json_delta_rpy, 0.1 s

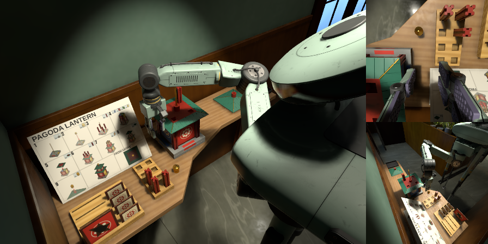R 673 15 221, 0 -2 -100, 12 99 -2, 38. Base. Camera 56 422 889, 56 -50 -66, -69 -73 -4

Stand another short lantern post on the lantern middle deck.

{"arm": {"position": {"x": -18.9, "y": 10.5, "z": -11.2}, "rotation": {"roll": 0.1, "pitch": 0.0, "yaw": 0.0}}}
